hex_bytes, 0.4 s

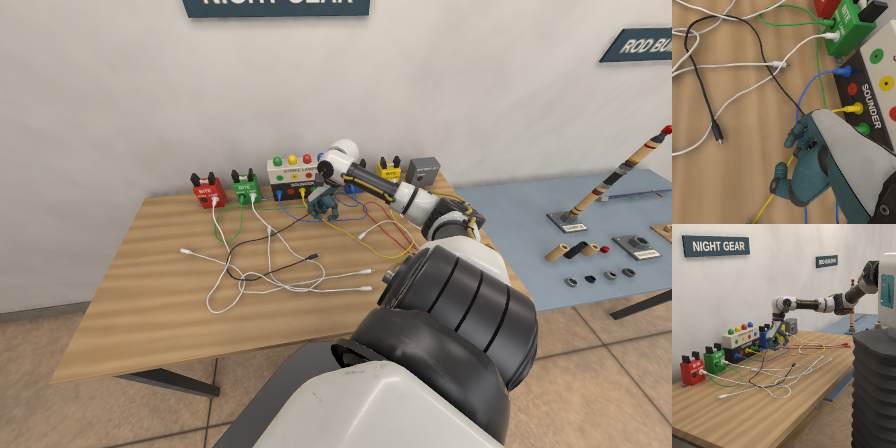R -24 568 499, 25 90 -35, -84 38 39, 12, tips 17 28 106, 17 66 108, 6 44 74, -10 40 66, -21 39 60. Base. Head -51 49. Camera 627, 1 76 65, 100 -1 0

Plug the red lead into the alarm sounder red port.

8C16328EF8BC7351A6E04800800800800800800800800800800800800800800800800800800800800
